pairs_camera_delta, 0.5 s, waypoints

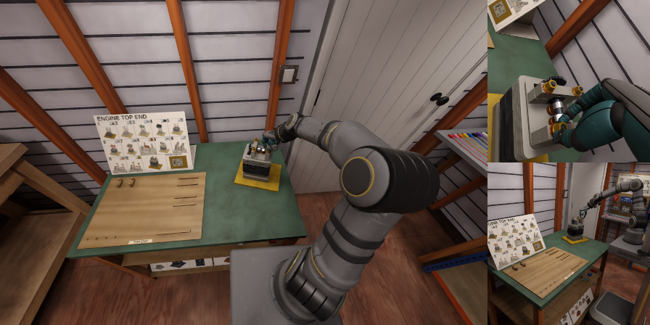R 100 -54 727, -1 65 76, -52 -65 55, 2, tips 11 29 105, 15 49 105, 6 38 58. Base. Camera 746, 0 -65 -76

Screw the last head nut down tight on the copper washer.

position x=+0 y=+0 z=+0 grip=+7 thumb thumb_x=-1 thumb_y=-4 thumb_z=+0 index index_x=+2 index_y=+5 index_z=+0 middle middle_x=+0 middle_y=+0 middle_z=-1 | base forward=+0 left=+0 turn_left=+0.0
